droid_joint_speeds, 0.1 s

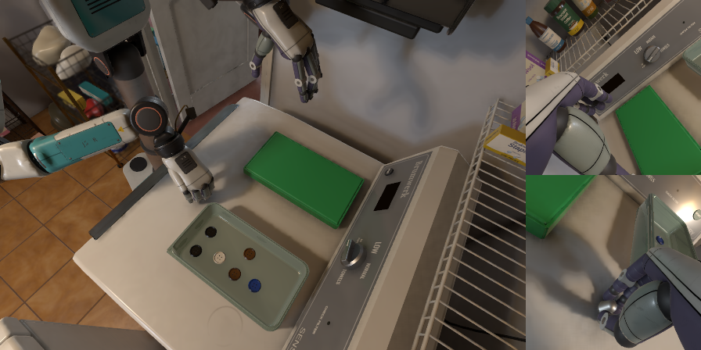R joints 22 43 -50 123 10 -84 67, 428 -160 12, 0 0 -100, 99 -17 0, 8, tips 16 36 121, 21 63 122, 4 56 123, -12 54 120, -28 56 107. L joints 59 12 -43 109 26 -115 51, 520 11 275, 0 0 -100, -100 0 0, 93, tips 15 10 122, 21 -103 119, 4 -105 123, -13 -106 119, -28 -101 98. Torso joints 608. Camera 713 -360 618, -26 45 -85, 82 56 5

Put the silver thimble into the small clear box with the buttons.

[0.00, 0.00, 0.00, 0.00, 0.00, 0.00, 0.00, 1.00, 0.000, 0.000, 0.000, 0.000, 0.000, 0.000, 0.000, 0.000, 0.000, 0.000, 0.000, 0.000, 0.000, 0.000, 0.000, 0.00, 0.00, 0.00, 0.00, 0.00, 0.00, 0.00, 0.00, 0.000, 0.000, 0.000, 0.000, 0.000, 0.000, 0.000, 0.000, 0.000, 0.000, 0.000, 0.000, 0.000, 0.000, 0.000, 0.000]
